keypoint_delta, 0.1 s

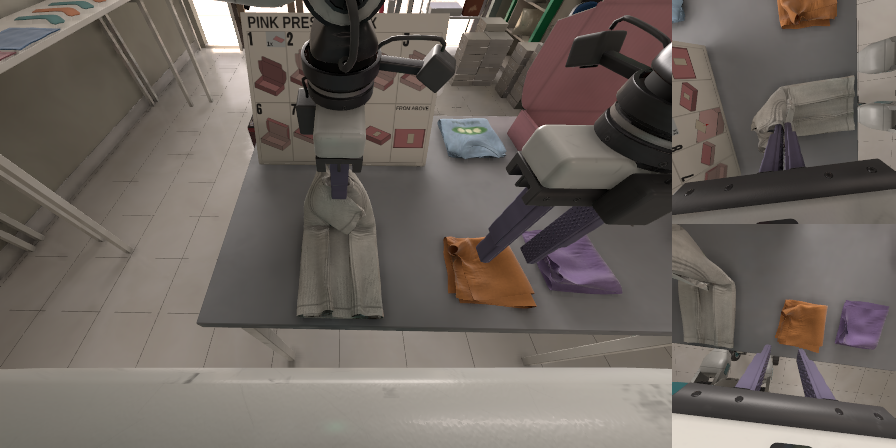R 224 275 150, 0 100 0, 100 0 -3, 48. L 5 284 268, 0 99 14, -2 14 -99, 4. Base. Head 0 55. Camera 1219, 0 82 57, 100 0 0

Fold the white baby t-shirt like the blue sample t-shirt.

L500500497500501497500499506 B500500500
